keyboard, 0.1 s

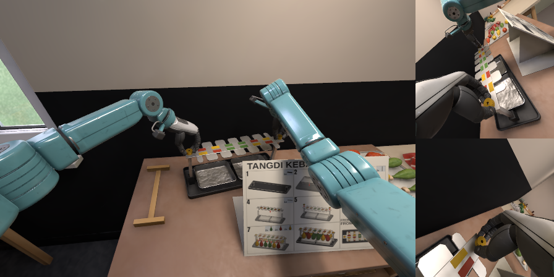R 287 384 541, 0 100 0, 89 1 46, 18, tips 15 30 124, 25 63 126, 7 63 126. L -67 382 450, -1 100 -1, -86 -1 -51, 18, tips 17 -30 124, 23 -64 125, 7 -63 126. Base. Head -6 36. Camera 564, 0 59 81, 100 0 0

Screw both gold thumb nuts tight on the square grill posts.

R> a1 e2 z2 thumb 0 -2 0 index 0 2 0 middle 0 1 0 L> e2 z2 thumb 0 1 0 index 0 -1 0 middle 0 -1 0
